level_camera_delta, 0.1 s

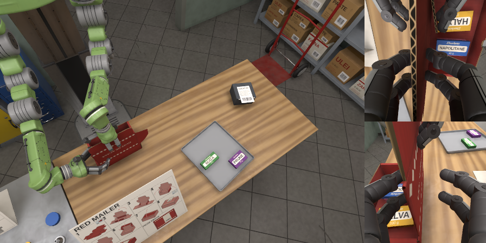R -313 998 336, 78 35 52, 56 0 -83, 46, tips 18 -34 146, 18 28 145, -18 27 146, -18 -30 146. L -269 947 380, 4 100 -7, -55 8 83, 0, tips 18 5 146, 18 -7 146, -18 -7 146, -18 5 145. Base. Camera 2009, 4 88 47, 100 -4 0

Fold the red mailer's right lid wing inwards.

R466500499493500509474t500510498i500487497m500487497r500515496 L501506501501499500500t500474484i500534476m500538473r500468478 B500500500
